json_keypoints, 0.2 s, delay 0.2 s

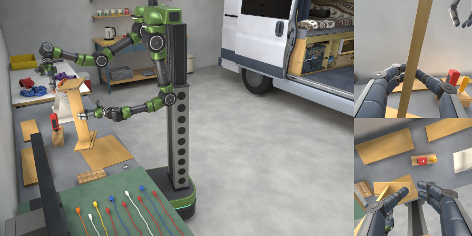R 720 28 444, 0 -5 -100, 3 -100 5, 17, tips 0 -18 145, 12 17 147, -12 17 146. L 566 192 302, 100 3 0, 3 -100 0, 8, tips 0 10 143, 12 -13 146, -12 -15 147. Base. Camera 401 1915 1045, -24 -87 -43, -96 26 -1
{"right": {"points": [719.3, 34.3, 563.9, 719.1, 46.7, 443.1, 720.2, 9.5, 445.0], "thumb": [0.0, -17.8, 145.3], "index": [11.5, 16.6, 146.6], "middle": [-11.5, 16.6, 146.3]}, "left": {"points": [446.4, 188.5, 301.5, 566.8, 178.6, 301.8, 565.9, 206.2, 301.8], "thumb": [0.0, 10.4, 143.0], "index": [11.5, -13.3, 146.2], "middle": [-11.5, -15.3, 146.8]}, "base": [0.0, 0.0, 0.000]}

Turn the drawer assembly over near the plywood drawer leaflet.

{"right": {"points": [719.6, 34.2, 563.6, 719.2, 47.0, 442.8, 720.4, 9.3, 444.7], "thumb": [0.0, -18.4, 145.8], "index": [11.5, 17.1, 146.8], "middle": [-11.5, 16.1, 146.3]}, "left": {"points": [446.6, 188.5, 302.6, 566.8, 182.5, 303.0, 566.2, 202.4, 302.9], "thumb": [0.0, -23.7, 120.0], "index": [11.5, 20.7, 125.8], "middle": [-11.5, 23.5, 122.5]}, "base": [-1.9, 0.1, -0.235]}
